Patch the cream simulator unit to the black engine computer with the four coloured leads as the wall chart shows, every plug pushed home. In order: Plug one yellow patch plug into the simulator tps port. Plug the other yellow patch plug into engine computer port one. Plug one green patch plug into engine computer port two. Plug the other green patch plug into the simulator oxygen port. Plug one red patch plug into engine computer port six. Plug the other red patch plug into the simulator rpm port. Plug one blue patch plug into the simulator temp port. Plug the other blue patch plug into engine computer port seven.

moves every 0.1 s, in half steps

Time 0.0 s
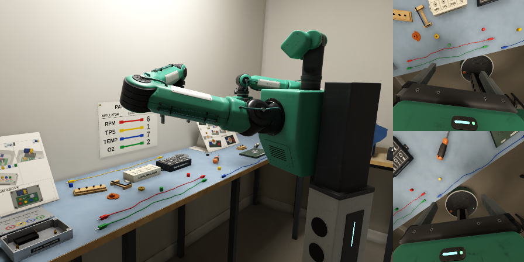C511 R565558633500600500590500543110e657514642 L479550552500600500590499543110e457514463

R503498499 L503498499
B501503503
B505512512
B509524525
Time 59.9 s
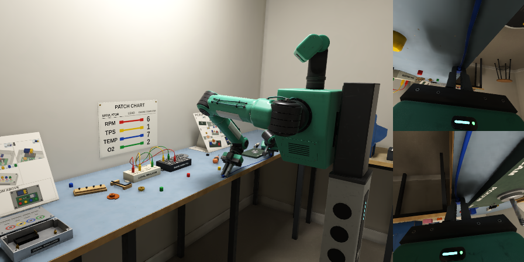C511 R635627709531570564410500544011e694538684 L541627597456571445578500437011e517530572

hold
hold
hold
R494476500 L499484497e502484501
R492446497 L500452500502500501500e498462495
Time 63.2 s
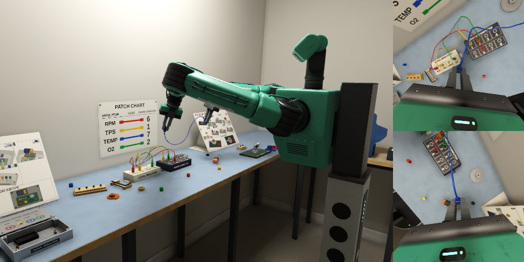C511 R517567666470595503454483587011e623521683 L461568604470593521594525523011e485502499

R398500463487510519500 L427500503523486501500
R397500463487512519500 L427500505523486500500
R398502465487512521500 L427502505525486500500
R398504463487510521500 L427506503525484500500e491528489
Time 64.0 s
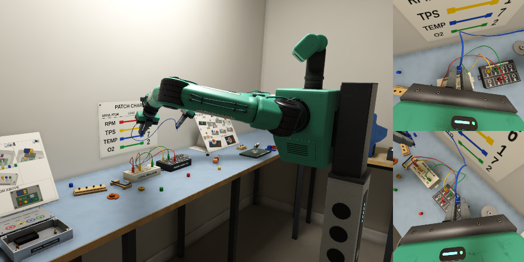C511 R473575649443582491474493596011e597533668 L429575605463581546586511551011e481516492

R489596475487510519500 L500594487525486500500
R516600478487510519500 L521596482523486500500
R538596475488508517500e539566522 L537590472519488500500
R547586467492506512500 L545576467515492501500
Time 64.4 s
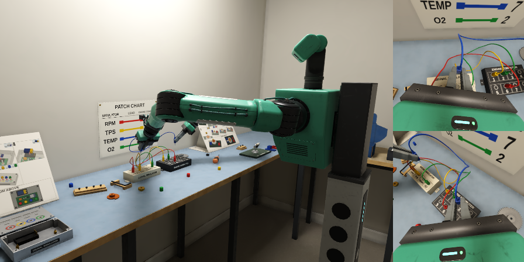C511 R474596643433573488481499598011e602547671 L431596601458573554580502560011e480526485

R545572467 L545562467508496501500
R536560470497500501500 L537550471e501530477
R523546482 L523540482e500520494
R513536492 L513532494e498514506
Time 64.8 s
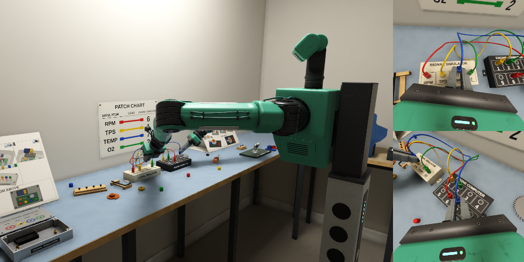C511 R481609637431571488483500598011e606555673 L438607595456570556579500561011e481533479

R506520500 L505520498
hold
hold
hold
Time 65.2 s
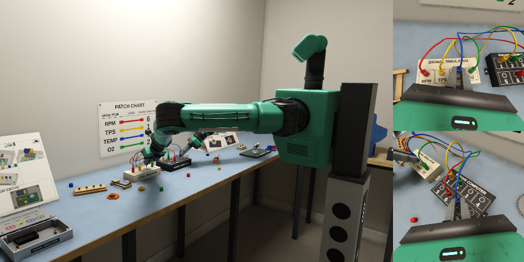C511 R481612637431571487483500598011e607556673 L438610595457571556579500561011e481534479

hold
hold
L503496503
R506498502 L505494504
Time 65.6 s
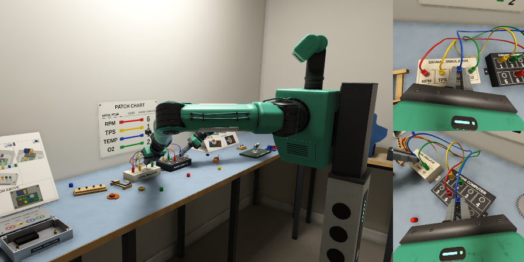C511 R481612637431571487483500598011e607556673 L438610595457571556579500561011e481534480

L505494504
hold
hold
hold
R500498500 L501500498
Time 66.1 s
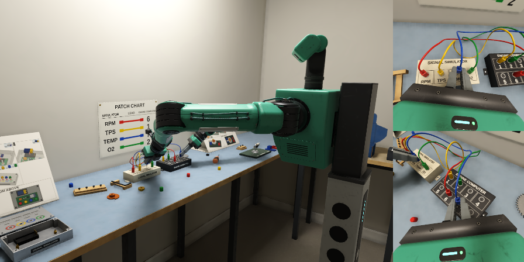C511 R481612637431571487483500598011e607556673 L439610596457571556579500561011e481534480

R496500499 L499504496
R498502499 L499506496
R501504498 L501504498
R503506499 L502504501
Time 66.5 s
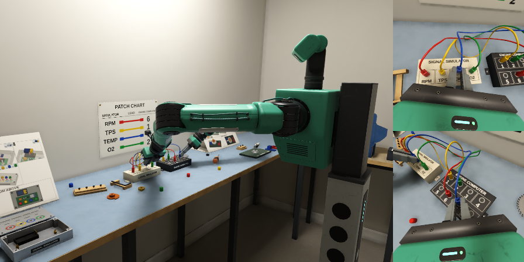C511 R480613637431571488483500598011e606557672 L438611595457571556579500561011e481535480

R504508499 L504506501
R504508499 L504508501
R503508499 L504508499
hold
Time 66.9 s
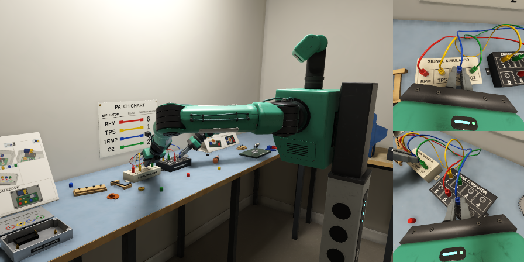C511 R480614637430571487482500598011e606558672 L438613595456571556579500562011e481536480

hold
hold
R504512499501500498500 L504514499
R504524499 L503526499497500497500
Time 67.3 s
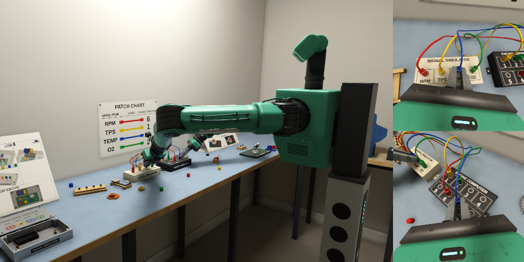C511 R480616637431571488483500598011e606558672 L438614595456570556579500562011e481537480

R506532500502500494500 L505532498495500496500
R506534500501500492500 L506534496493500496500
R508530501 L506530496494500494500
R506528500 L506528496
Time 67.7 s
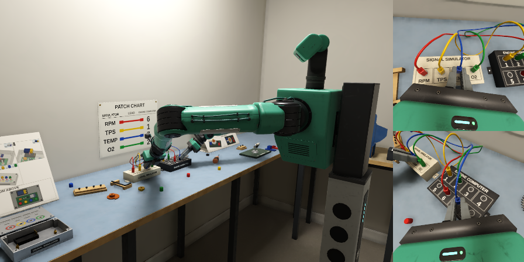C511 R480617637430571488483500598011e605560671 L438615595457571556579500562011e481538481

R506518500500500494500e494496498 L505518498495500496500
R504506499499500496500 L503506499498500499500
R504500499499500497500 L503500499
R504496499500500500500 L503496499500500500500
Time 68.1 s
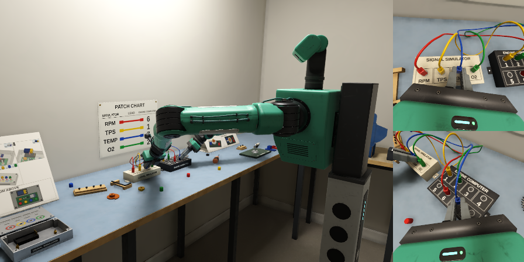C511 R480617637431571488483500598011e606559671 L438615595457571556579500561011e481538481

R504494499 L504494499
hold
hold
hold
R504496499500500500510 L504496499500500500510
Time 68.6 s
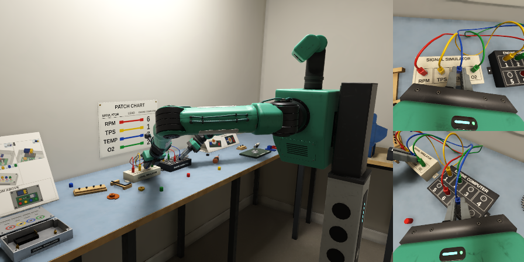C511 R480617637431571488483500598011e606559671 L438615595457571556579500562011e481538480

hold
R504498499 L504498499
hold
R504500501 L502500501
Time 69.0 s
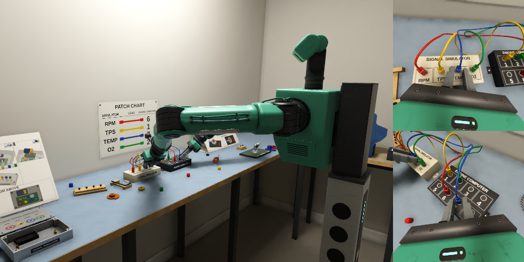C511 R481617637431571488483500598021e606559671 L438615595457571556579499562021e481538480

R506492502 L503492497e499490502
R520472503 L513472486e500480487
R535450503 L524450474
R551426500e537460529 L532428462
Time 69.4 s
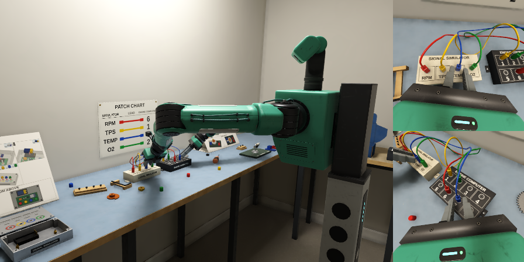C511 R483614638431571488483500599021e609557674 L439612593457571556579499562021e481535476

R558414497e542452531 L535414453
R559408493e543454529 L534408450
R557412488500500500539e540456526 L531412451500500500539
R549420487 L524422460
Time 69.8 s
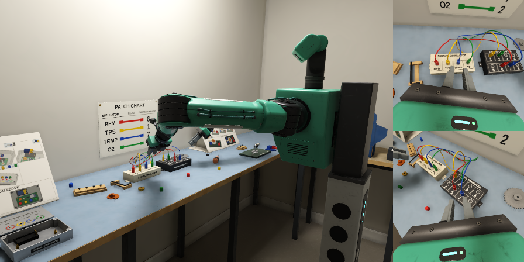C511 R495594637430571488483500599031e618547681 L447592582456571556579500562029e485526463

R540434488 L520432467
R529452491 L515450475
R522466493 L512466483
R512482496 L507482492
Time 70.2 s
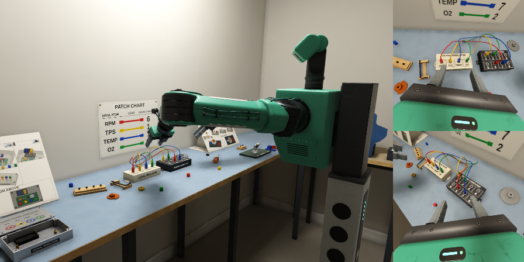C511 R501583635430571489483500599060e623541683 L450582577457571556579500562060e488524455

hold
R502498501500498500500
hold
hold
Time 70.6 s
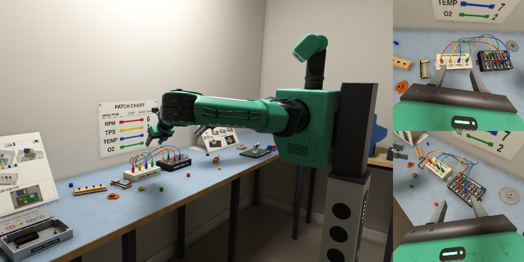C511 R502582634431571488482500598060e623541683 L450580576457571556579500562060e489524454

hold
hold
hold
hold
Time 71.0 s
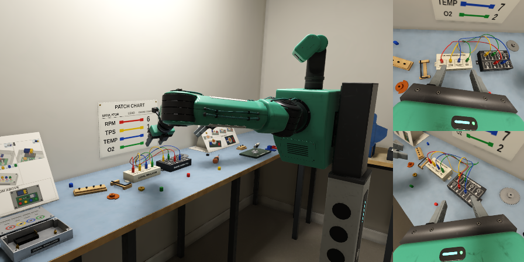C511 R502582634431571488482500598060e623541683 L450580576457571556579500562060e489524454

hold
hold
hold
hold
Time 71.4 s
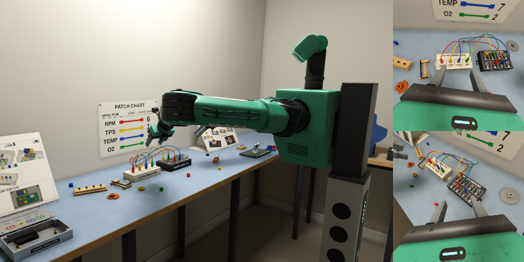C511 R502582634431571488482500598060e623541683 L450580576457571556579500562060e489524454

done
